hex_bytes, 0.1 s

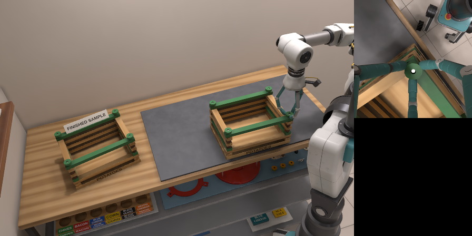R 366 969 1058, 0 100 0, -79 0 -62, 23, tips 0 -18 199, 15 9 199, -16 9 199. Base. Camera 1144, -7 66 74, 99 11 0

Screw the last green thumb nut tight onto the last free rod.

8008008008008007E3F108007D880284D81980D7B381A80D800800800
